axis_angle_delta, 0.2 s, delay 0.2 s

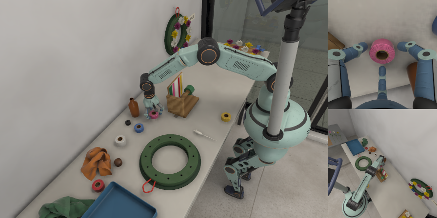R 557 290 881, 3 -8 -100, 91 42 0, 69, tips 0 -42 147, 37 21 147, -37 21 147. Base. Camera -64 995 1805, 44 -57 -69, -84 -53 -9

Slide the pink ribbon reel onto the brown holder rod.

position: 0.0 0.0 -0.6; rotation: 0.47 -0.86 0.20 0.1; gripper: 5.6; thumb: 0.0 0.7 0.0; index: -0.5 -0.3 0.0; middle: 0.6 -0.3 0.0
base: 0.0 0.0 0.0
